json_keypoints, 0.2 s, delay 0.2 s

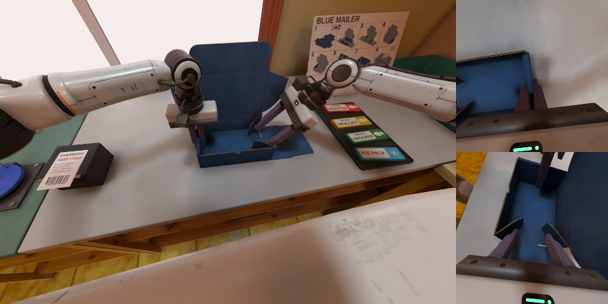R 455 -214 38, 12 56 -82, 99 -9 9, 75. L 480 -1 15, 1 0 -100, 10 100 1, 8. Base. Head -14 54. Camera 141 -17 429, 57 -14 -81, -23 -97 0
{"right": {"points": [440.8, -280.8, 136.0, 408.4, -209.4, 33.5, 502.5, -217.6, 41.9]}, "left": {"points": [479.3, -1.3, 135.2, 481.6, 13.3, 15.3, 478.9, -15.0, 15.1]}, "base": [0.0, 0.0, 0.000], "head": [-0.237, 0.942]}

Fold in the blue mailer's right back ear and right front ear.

{"right": {"points": [442.2, -263.1, 135.1, 391.4, -189.8, 31.2, 522.4, -200.9, 43.1]}, "left": {"points": [479.5, -2.7, 133.0, 480.1, 7.6, 13.1, 478.2, -12.3, 13.0]}, "head": [-0.239, 0.941]}
